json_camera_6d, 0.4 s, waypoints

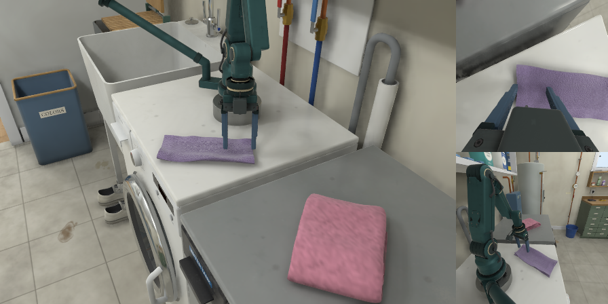R 30 -21 986, 0 89 46, -100 -1 3, 61. Camera 595, 0 -81 -59
{"arm": {"position": [0.030, -0.021, 0.986], "rotation": [-0.034, 0.458, -0.888, -0.999, -0.013, 0.032], "gripper": 0.061}}

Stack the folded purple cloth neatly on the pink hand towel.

{"arm": {"position": [0.026, -0.010, 0.994], "rotation": [-0.034, 0.458, -0.888, -0.999, -0.014, 0.032], "gripper": 0.061}}
